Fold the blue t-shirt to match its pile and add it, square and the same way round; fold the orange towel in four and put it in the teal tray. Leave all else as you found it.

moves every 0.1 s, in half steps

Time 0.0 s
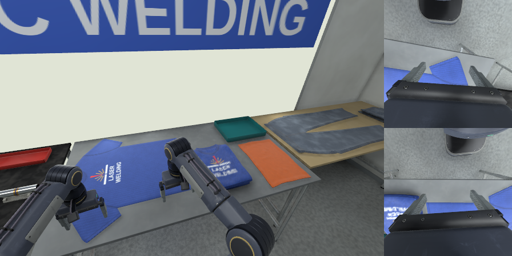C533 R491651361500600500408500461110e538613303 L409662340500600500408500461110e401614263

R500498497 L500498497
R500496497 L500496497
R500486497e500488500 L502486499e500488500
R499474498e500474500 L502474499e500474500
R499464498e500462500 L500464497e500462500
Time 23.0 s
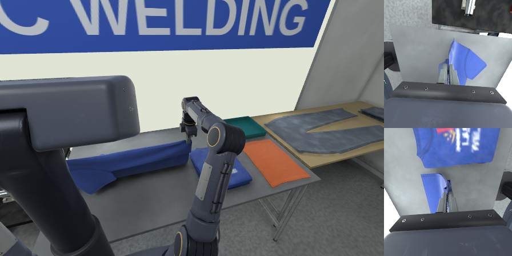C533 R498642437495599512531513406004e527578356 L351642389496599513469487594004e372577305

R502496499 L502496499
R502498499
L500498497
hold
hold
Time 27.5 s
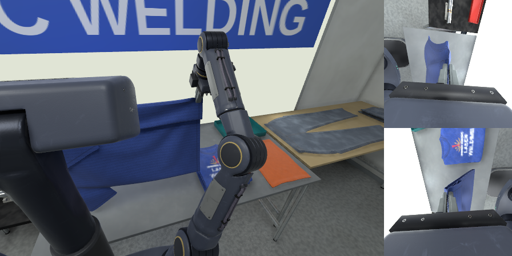C533 R507570410487591540528542414004e532569330 L360570362487591540472458586004e382569282

hold
hold
L502498496
hold
hold
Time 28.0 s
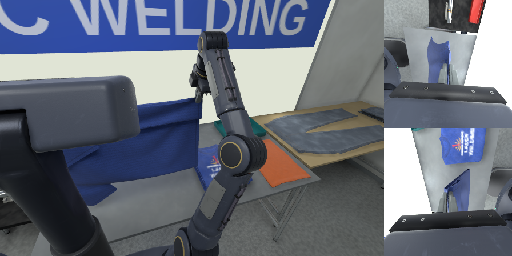C533 R507570410487591540528542414004e532569330 L360570362487591540472458586004e382569282

hold
hold
hold
hold
hold
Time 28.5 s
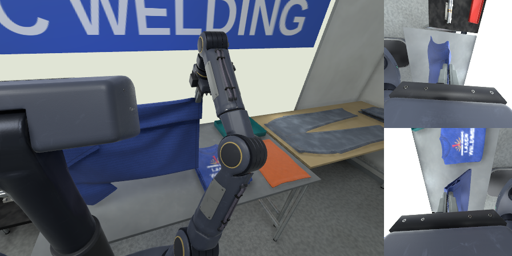C533 R507570410487591540528542414004e532569330 L360570362487591540472458586004e382569282

hold
hold
hold
hold
hold
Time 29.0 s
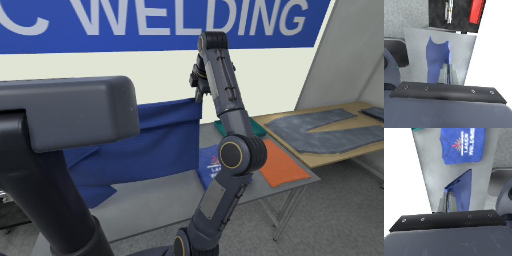C533 R507570410487591540528542414004e532569330 L360570362487591540472458586004e382569282

L500498497
hold
hold
hold
hold
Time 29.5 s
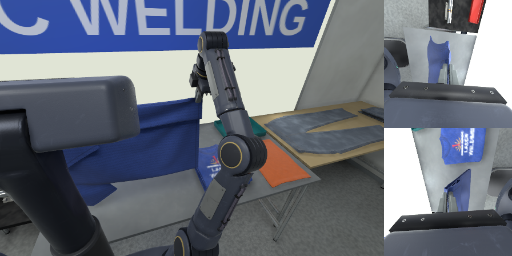C533 R507570410487591540528543414004e532569330 L360570362487591540472458586004e382569282

hold
hold
hold
hold
hold
hold
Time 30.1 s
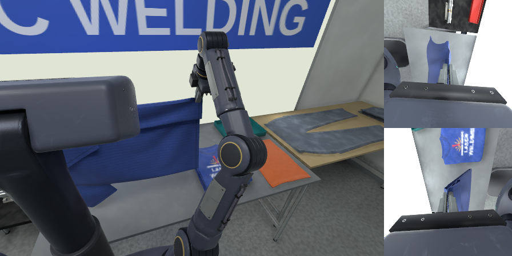C533 R507570410487591540528543414004e532569330 L360570362487591540472458586004e382569282

hold
hold
R500500500 L500502500
R500504503 L498504504
R498510510 L496508508
R496514514 L494514512
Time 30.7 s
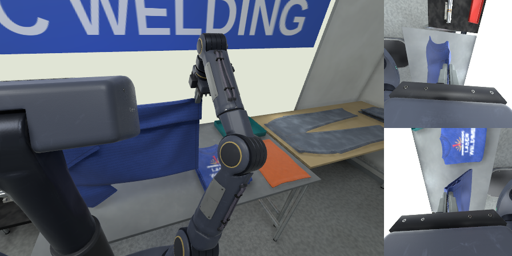C533 R506572412487591540528542414004e532569331 L359572364487591540472458586004e382569283

R495520519 L494520518501498502500
R492526525 L493526526
R490532532 L491532533
R489538537 L489538537
R489542540 L487542538
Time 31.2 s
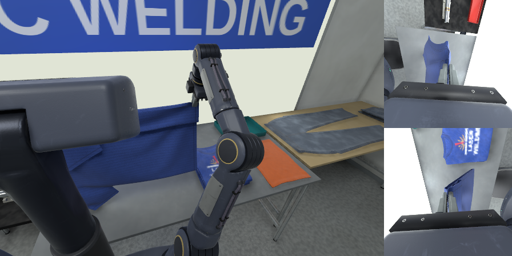C533 R504580420487591540528542414004e531569333 L357580373487591540471458586004e381569285

R489544540502500499500 L487544538
R487544538 L487544538
R486544540 L486546540
R487546541 L486546540
R489546540 L487546538
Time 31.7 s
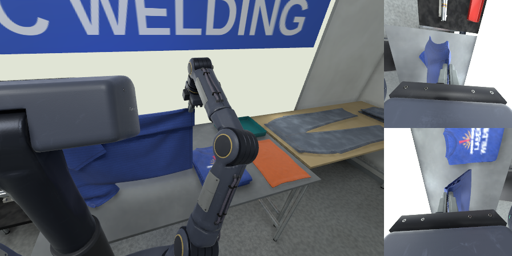C533 R500592430487591540528542414004e530571339 L354592383487591540472458586004e379570290

R489546537 L487544538
R489546537 L488544536
R487546538 L486546537
R487546538 L487548538
R489548537 L487548538
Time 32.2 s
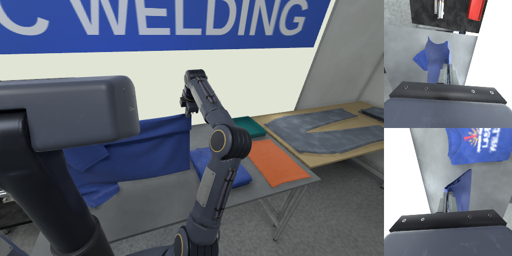C533 R497604441487591540528542414004e528573346 L350604393487591540471458586004e377572297

R490546536 L488546536
R489548537 L488546536
R487548538 L486548537
R488548536 L486548537
R488548536 L488548536
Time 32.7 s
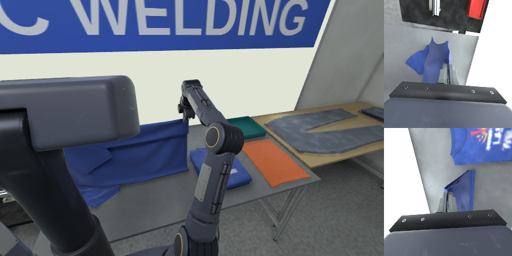C533 R493619452487591540528542414004e525576354 L346619405487591540472458586004e374575305

R489548534 L488548536
R490550536 L488550536
R492548535 L489548534
R490546532 L490544532
R491542528 L491540528
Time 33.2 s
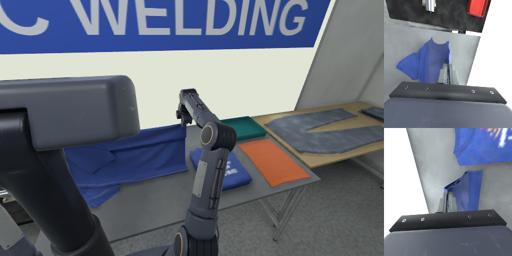C533 R490632462487591540528542414004e523581363 L343632414487591540471458586004e371580314

R493536523 L490536523
R497526518 L493528516
R496520511 L494520512
R498512507 L498512507
R498508504 L498508504
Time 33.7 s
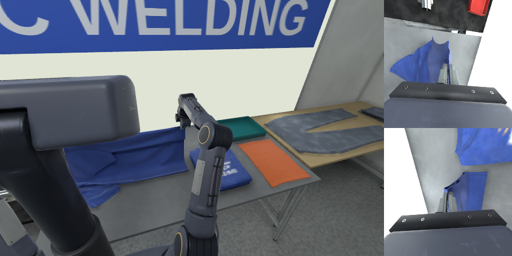C533 R489638466487591540528542414004e521584367 L342638418486591540471458586004e370583318

R500502503
L500500500
hold
hold
hold
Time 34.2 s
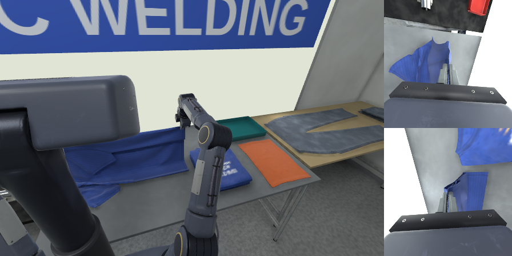C533 R489639466487591541528542414004e521585368 L341638419486591540471458586004e370584319

hold
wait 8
R503502495 L501500494
R504504492 L502504490503500500500
R504508486501500502500 L504508486
R506514482 L506514482503500500500
